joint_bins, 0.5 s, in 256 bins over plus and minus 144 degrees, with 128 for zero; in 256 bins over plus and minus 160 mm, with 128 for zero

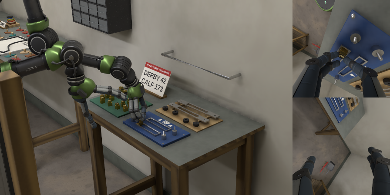R joints 2 -31 134 0 -102 0, 362 -231 229, 67 -2 -74, 74 -2 67, 126, tips 0 -75 146, 12 74 147, -12 74 147. L joints -20 1 78 -26 -59 -88, 503 63 40, 13 -37 -92, 58 78 -23, 8, tips 0 13 145, 12 -15 147, -12 -9 145. Torso joints 825. Base. Camera 348 -1615 888, 10 91 -41, 99 -13 -4

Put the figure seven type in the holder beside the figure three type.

128 128 128 128 128 128 255 128 128 128 128 128 128 128 128 128 128 128 128 128 128 128 34 128 130 128 128 127 128 128 124 129 128 128 128 128
